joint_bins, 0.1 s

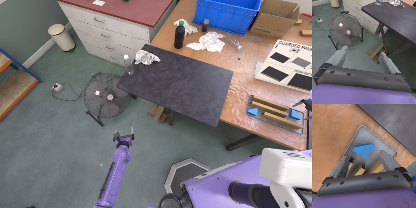R joints 89 107 85 65 61 103 15, 237 -777 896, 0 1 -100, -100 0 0, 92. L joints 79 98 79 126 26 28 47, 518 377 905, 82 -14 -56, -16 -99 0, 94. Torso joints 718. Base. Camera 192 238 1823, 43 -12 -90, -33 -94 -4

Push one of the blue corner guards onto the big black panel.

130 127 121 127 132 122 130 250 128 128 128 128 128 128 128 255 128 128 128 128
